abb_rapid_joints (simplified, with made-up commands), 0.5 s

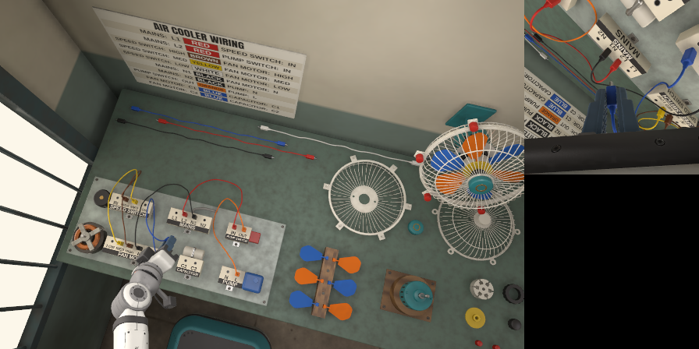R joints -29 -7 128 -48 27 15, 496 154 155, 69 -1 -72, -56 63 -54, 11. Torso joints 353. Base. Camera 443 -116 1255, 26 6 -96, 24 -97 0
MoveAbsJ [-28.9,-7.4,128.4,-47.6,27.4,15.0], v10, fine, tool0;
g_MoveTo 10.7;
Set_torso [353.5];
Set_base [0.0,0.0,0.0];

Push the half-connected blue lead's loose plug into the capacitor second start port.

MoveAbsJ [-25.6,-13.9,133.5,-38.4,27.6,25.2], v100, fine, tool0;
g_MoveTo 0.0;
Set_base [-0.1,0.0,0.0];
